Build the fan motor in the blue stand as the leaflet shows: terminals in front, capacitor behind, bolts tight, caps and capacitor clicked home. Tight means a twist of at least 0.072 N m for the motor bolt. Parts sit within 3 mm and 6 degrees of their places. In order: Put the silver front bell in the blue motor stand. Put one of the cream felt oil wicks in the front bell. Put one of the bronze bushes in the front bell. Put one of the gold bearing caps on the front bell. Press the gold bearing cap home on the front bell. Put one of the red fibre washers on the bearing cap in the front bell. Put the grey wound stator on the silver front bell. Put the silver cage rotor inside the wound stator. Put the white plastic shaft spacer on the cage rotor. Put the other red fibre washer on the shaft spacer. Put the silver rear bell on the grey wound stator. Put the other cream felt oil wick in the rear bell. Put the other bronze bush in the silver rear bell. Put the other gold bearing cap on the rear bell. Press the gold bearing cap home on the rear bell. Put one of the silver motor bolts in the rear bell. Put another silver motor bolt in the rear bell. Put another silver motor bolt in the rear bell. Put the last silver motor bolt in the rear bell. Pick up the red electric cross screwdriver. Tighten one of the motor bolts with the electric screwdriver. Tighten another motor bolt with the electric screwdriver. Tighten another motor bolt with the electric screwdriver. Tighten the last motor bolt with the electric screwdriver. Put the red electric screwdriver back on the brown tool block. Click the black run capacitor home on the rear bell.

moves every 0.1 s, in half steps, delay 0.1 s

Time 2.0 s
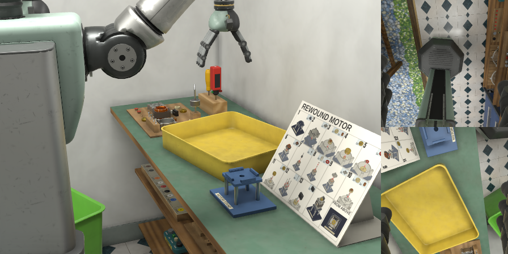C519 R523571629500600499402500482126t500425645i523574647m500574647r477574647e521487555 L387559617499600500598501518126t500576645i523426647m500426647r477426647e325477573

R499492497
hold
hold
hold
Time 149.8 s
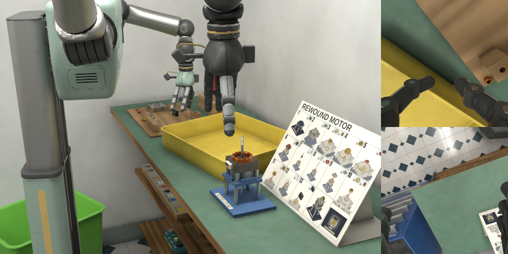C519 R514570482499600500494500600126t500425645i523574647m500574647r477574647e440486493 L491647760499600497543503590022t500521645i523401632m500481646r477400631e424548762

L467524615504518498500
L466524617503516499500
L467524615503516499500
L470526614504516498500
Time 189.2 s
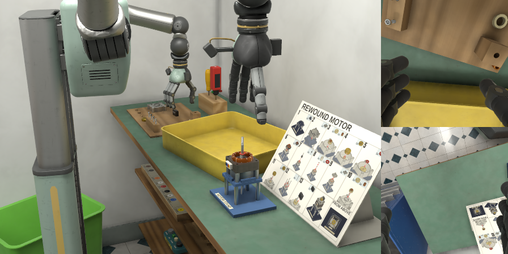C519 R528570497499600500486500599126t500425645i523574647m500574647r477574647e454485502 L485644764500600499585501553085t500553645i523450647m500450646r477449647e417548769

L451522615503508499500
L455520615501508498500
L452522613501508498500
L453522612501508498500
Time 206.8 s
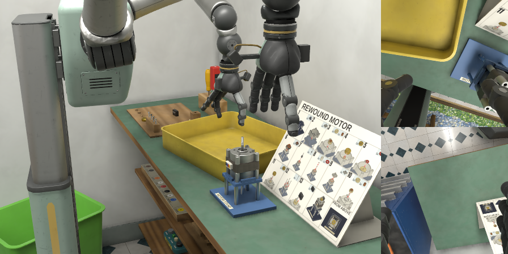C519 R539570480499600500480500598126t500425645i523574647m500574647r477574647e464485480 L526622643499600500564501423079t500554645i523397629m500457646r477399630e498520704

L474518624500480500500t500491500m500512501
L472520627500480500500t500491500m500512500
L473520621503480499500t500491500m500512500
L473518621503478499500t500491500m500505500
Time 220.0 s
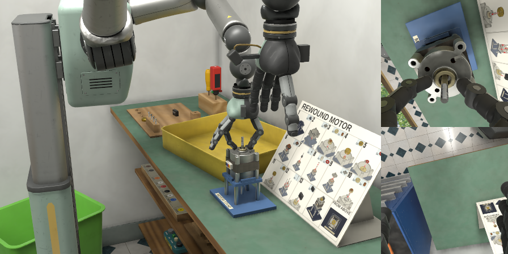C519 R539570480499600500480500598126t500425645i523574647m500574647r477574647e464485480 L535630600500600501600500492029t500524645i523408638m500477647r477408638e512526662

L497478501t500499500i500489491m500501500r500489492
L497456501t500492498i500493494m500512497r500493495e492466498
L498440503t500482493i500499499m500526489r500499499e490458501
L496438507t500499500i500496497m500500501r500497497
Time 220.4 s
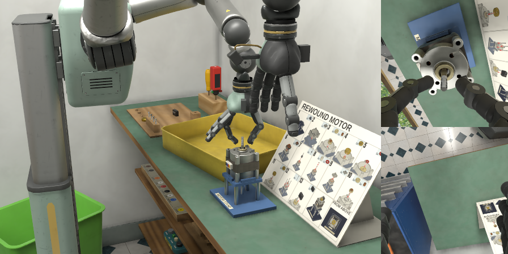C519 R539570480499600500480500598126t500425645i523574647m500574647r477574647e464485480 L535622599500600501600500492012t500518643i523401632m500488644r477400632e511520663

L494450522m500492503
L492464544500498500500
L490476573500494500500
L487484597500492500500
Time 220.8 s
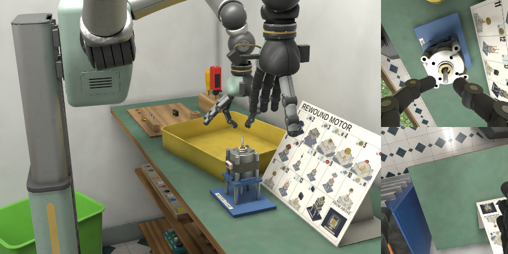C519 R539571480499600500480500598126t500425645i523574647m500574647r477574647e464485480 L534614608500600501600500494022t500521645i523398629m500481646r477398629e508515672

L484490618500490500500
L483496624500488500500
L482498626500486500500e455494601
L481500631500484500500e446496600
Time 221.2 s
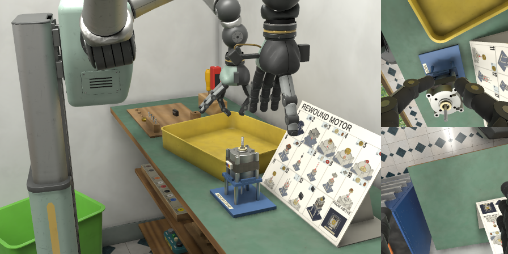C519 R539570480499600500480500598126t500425645i523574647m500574647r477574647e464485480 L531613635500600500600500503023t500521645i523398629m500480646r477398629e500514696

L483504627502484501500e444502592
L484506630502482501500
L482508629500482500500
L481510631500482500500
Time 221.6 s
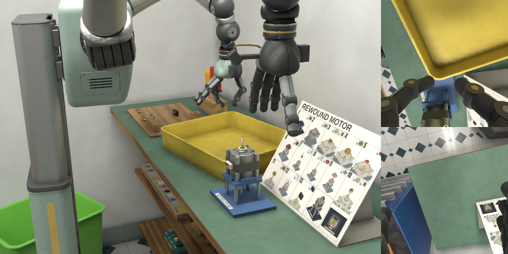C519 R539570480499600500480499598126t500425645i523574647m500574647r477574647e464485480 L527614662500600500599500516023t500521645i523398629m500480646r477398629e486516717

L482514629500482500500e430518568
L482516629502480501500e429518562
L482520626503480499500e431522554
L483524624501482498500e433526547
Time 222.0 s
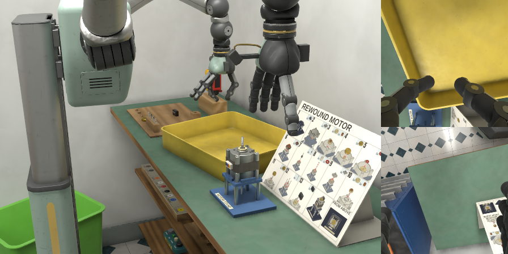C519 R539570480499600500480500598126t500425645i523574647m500574647r477574647e464485480 L524618689500600500595500530023t500521645i523398629m500480646r477398629e470520731

L483530627500482500500e436528541
L483532624500480500500e443532534
L482536622501480498500e453530525
L483542620503482499500e460530521
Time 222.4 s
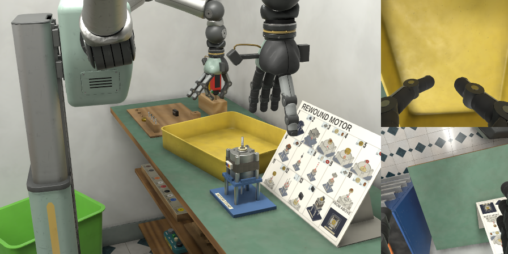C519 R539570480499600500480500598126t500425645i523574647m500574647r477574647e464485480 L520626717500600500590500544023t500521645i523398629m500480646r477398629e456527740

L484544618503482499500e470528515
L483548615500482500500e476540514
L483554615500484500500
L485558612501486498500e494538506
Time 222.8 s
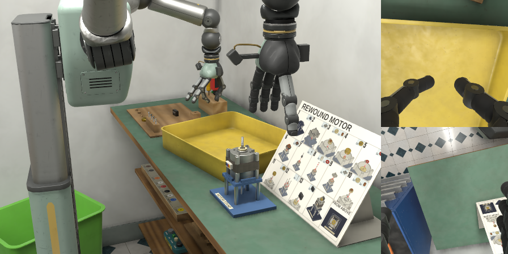C519 R539570480499600500480500598126t500425645i523574647m500574647r477574647e464485480 L517637742499600499584501555023t500521645i523398629m500480647r477398629e450535743

L484558609501486498500e506536501
L485560605501486498500e515542497
L488562591503490499500e526546495
L489560570503492499500e532538493
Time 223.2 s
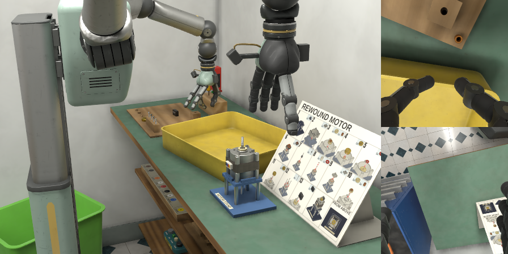C519 R539570480499600500480500598126t500425645i523574647m500574647r477574647e464485480 L514650765499600499578501562023t500521645i523398629m500480647r477398629e453543742

L494554543501494498500
L496546519501496498500
L498526503
hold
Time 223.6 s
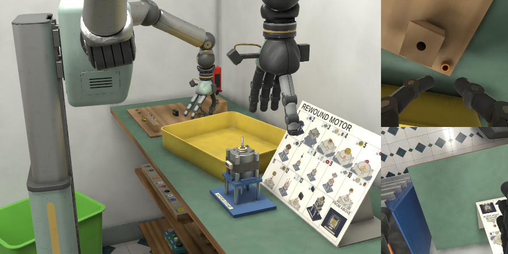C519 R539570480499600500480500598126t500425645i523574647m500574647r477574647e464485480 L514660771500600500576500565023t500521645i523398629m500480647r477398629e457549741

L499498497
hold
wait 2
L499498497
L500498496
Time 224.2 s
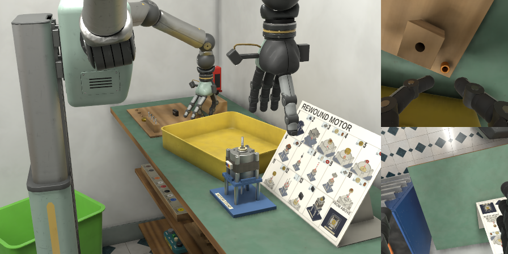C519 R539570480499600500480500598126t500425645i523574647m500574647r477574647e464485480 L514660771500600500576500565023t500521645i523398629m500480647r477398629e457549741

hold
hold
hold
L497512501
L497526501
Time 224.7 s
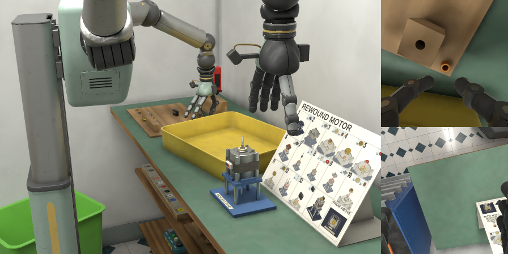C519 R539570480499600500480500598126t500425645i523574647m500574647r477574647e464485480 L514660770500600500576500565023t500521645i523398629m500480647r477398629e458549740

L497536501
L497534501
L497528501
L497518501
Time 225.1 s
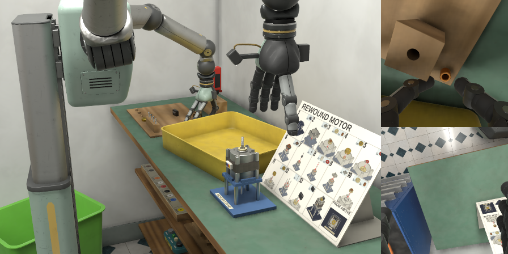C519 R539570480499600500480500598126t500425645i523574647m500574647r477574647e464485480 L514668771500600500576500565023t500521645i523398629m500480647r477398629e460554739

L498508499
hold
hold
hold
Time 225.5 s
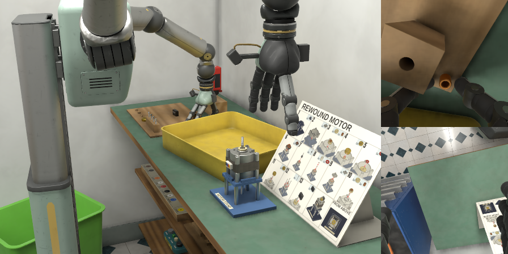C519 R539570480499600500480500598126t500425645i523574647m500574647r477574647e464485480 L514670771500600500576500565023t500521645i523398629m500480647r477398629e461554739

Lt500497500m500503500
Lt500495500m500505500
hold
Lt500495500m500505500
Lt500496500m500505500
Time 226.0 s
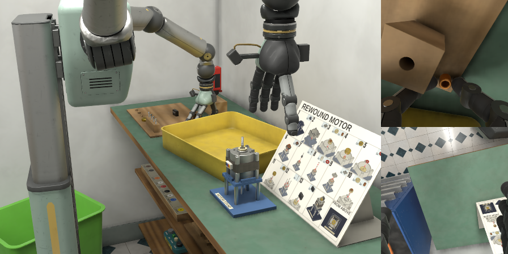C519 R539570480499600500480500598126t500425645i523574647m500574647r477574647e464485480 L514670771500600500576500565014t500517645i523398629m500485647r477398629e461554739

Lt500496500m500505500
Lt500499500m500502500
Lt500497498i500502501m500506497r500502502
Lt500495498i500505504m500508496r500505504
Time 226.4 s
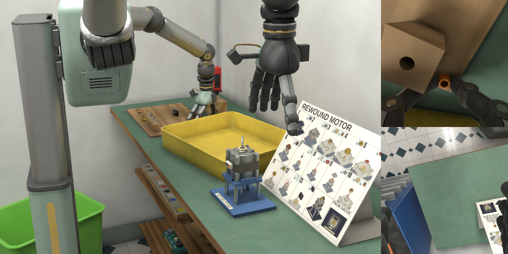C519 R539570480499600500480500598126t500425645i523574647m500574647r477574647e464485480 L514670771500600500576500565011t500515645i523398630m500487647r477398629e461554739

Lt500494498i500506505m500509496r500506505
L498488499i500506505m500508497r500506505
L498468499i500506505r500506505
L499444495i500507505r500507505
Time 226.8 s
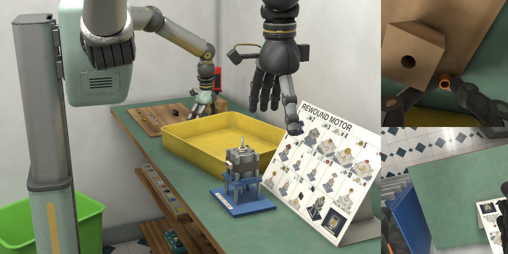C519 R539570480499600500480500598126t500425645i523574647m500574647r477574647e464485480 L514667771500600500576500565010t500515645i523405635m500487646r477404635e459553739

L500424484i500507504r500507505
L500420472i500506504r500507504
L502418457i500506504r500507504
L505424440i500506504
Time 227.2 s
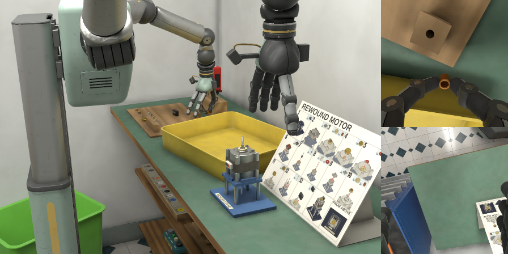C519 R539570480499600500480500598126t500425645i523574647m500574647r477574647e464485480 L514651765501600500576499565010t500515645i523412640m500487646r477413640e452544743

L508428423i500504502r500505503e482466503
L509436410
L511440398
L512448389499500502500i500501500
